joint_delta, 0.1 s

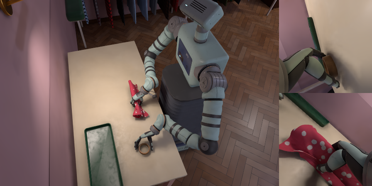R joints 34 16 -65 107 26 -102 110, 381 35 16, 7 14 -99, 100 2 7, 31, tips 13 15 105, 18 59 106, 3 58 106. L joints 20 58 -59 117 9 -96 68, 409 343 15, 27 74 -62, -94 34 0, 81, tips 12 8 104, 18 -86 105, 4 -87 106. Torso joints 287. Base. Camera 528 728 1133, -14 -57 -81, -97 23 0

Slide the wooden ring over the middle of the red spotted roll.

R500500499498499502500487t501512497i500491498m501495498 L500500499499499503500499t500500500i500500500m500500500 B500500500
